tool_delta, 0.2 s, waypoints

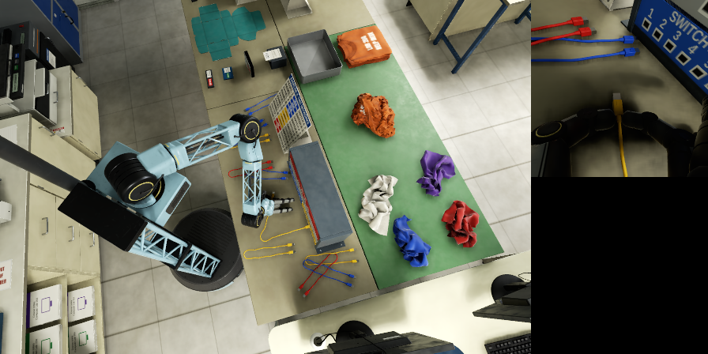R -41 1650 520, 36 70 61, 92 -15 -37, 7, tips 0 -17 158, 30 121 161, 0 13 160, -30 121 161. Camera 1659, -5 93 37, 100 5 0

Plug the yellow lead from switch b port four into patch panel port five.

R500500500500500500493t500504498i500495504m500492496r500497502
